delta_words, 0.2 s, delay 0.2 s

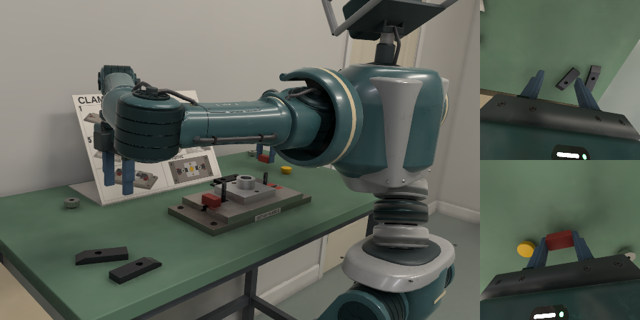R 116 389 1496, -1 100 0, -73 -1 69, 46. L -230 299 856, 0 100 0, 72 0 -69, 60. Base. Camera 431, 2 26 97, 100 -7 0

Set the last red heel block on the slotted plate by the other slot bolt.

R right 4 up 34 near 85 tipaway 0 close 12 L near 1
